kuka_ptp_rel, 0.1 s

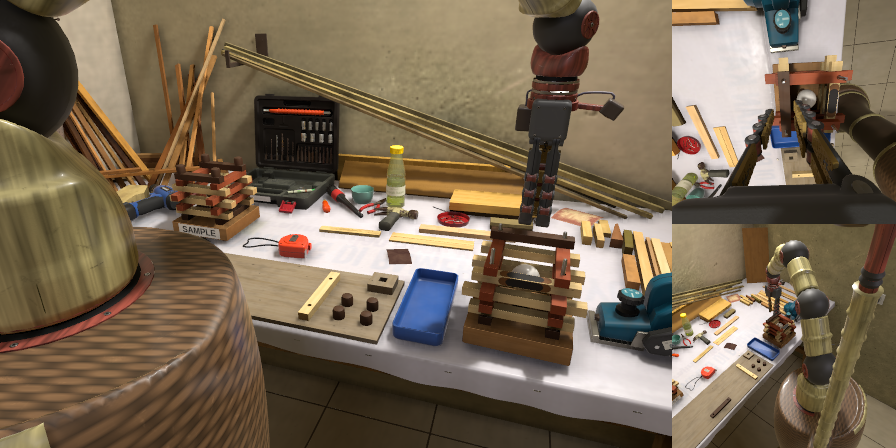R joints 56 38 21 74 1 47 -126, 419 -570 204, 1 0 -100, -93 36 0, 33. Torso joints 414. Base. Camera -325 -288 503, 92 6 -40, 5 -100 -3

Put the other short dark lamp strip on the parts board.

PTP_REL {A1 -0.03, A2 0.20, A3 0.25, A4 0.05, A5 -0.17, A6 -0.62, A7 0.14}
